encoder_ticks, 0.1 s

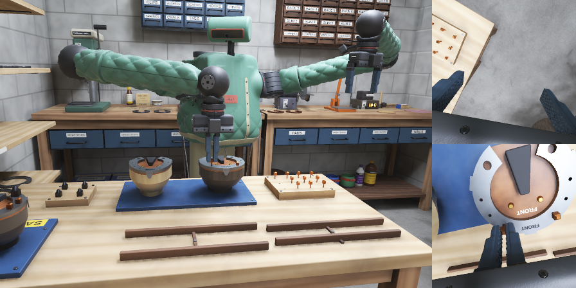R joints 113 65 -113 111 -85 83 -119, 720 -402 954, 5 -2 -100, 28 96 -1, 8. L joints 111 42 -92 104 -72 98 -117, 734 148 1141, 0 0 -100, 0 100 0, 110. Torso joints 570. Base. Camera 1479 -758 1198, -87 42 -24, 43 90 2
3336,2783,760,3313,1082,2994,694,8,3315,2521,1002,3230,1230,3161,721,110,570,0,0,2048

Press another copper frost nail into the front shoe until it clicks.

3336,2781,740,3313,1075,2975,695,0,3314,2520,1002,3229,1230,3161,720,110,570,0,0,2048
